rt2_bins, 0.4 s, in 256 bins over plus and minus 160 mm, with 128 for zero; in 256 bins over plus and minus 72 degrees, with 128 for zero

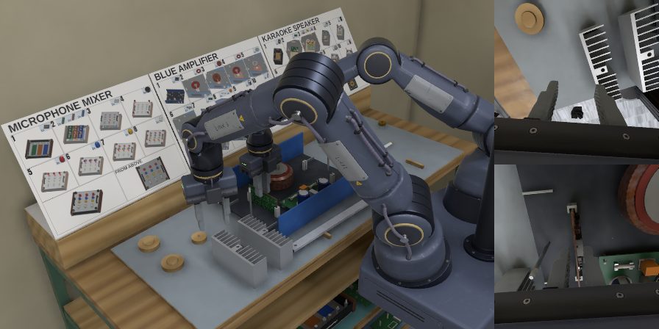R 519 144 924, 0 0 -100, -1 -100 0, 16. L 411 392 1012, 0 0 -100, -43 -90 0, 46. Base. Camera -377 949 1730, 65 -55 -51, -67 -74 -6

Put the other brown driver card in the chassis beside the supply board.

0 132 105 149 128 128 128 199 122 87 123 128 128 147 168 128 128 128
